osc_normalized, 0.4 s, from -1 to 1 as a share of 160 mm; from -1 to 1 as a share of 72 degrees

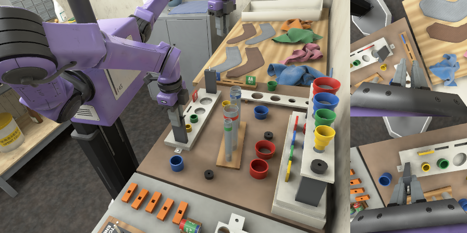R 334 -95 116, -1 0 -100, 14 99 0, 15. L 410 317 237, 0 0 -100, 66 75 0, 16. Base. Camera 579 -599 583, -35 70 -63, 93 32 -16

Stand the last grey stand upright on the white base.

[-0.005, -0.003, -0.001, 0.004, -0.006, 0.000, 0.46, 0.000, 0.000, 0.000, 0.000, 0.000, 0.000, 0.66, 0.000, 0.000, 0.000]
